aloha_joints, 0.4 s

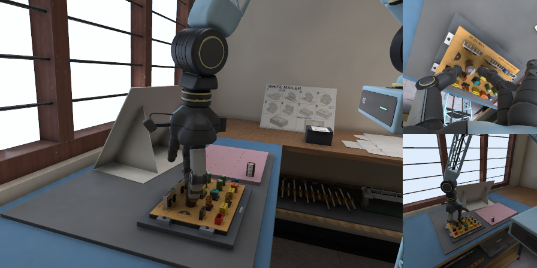R joints -31 41 6 116 -21 26 111, 544 318 87, 4 -8 -100, 54 -83 9, 34, tips 0 -30 176, 30 121 160, 0 27 178, -30 122 160. Torso joints 597. Base. Camera 346 827 330, 33 -92 -23, -94 -35 6
[-0.533, 0.711, 0.110, 2.018, -0.367, 0.459, 1.944, 0.22, 0.000, -0.030, 0.176, 0.030, 0.121, 0.160, 0.000, 0.027, 0.178, -0.030, 0.122, 0.160, 0.597, 0.000, 0.000, 0.000]

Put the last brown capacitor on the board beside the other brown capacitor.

[-0.483, 0.580, 0.066, 2.142, -0.244, 0.454, 2.098, 0.22, 0.000, -0.030, 0.176, 0.030, 0.124, 0.157, 0.000, 0.027, 0.178, -0.030, 0.126, 0.156, 0.596, 0.000, 0.000, 0.000]
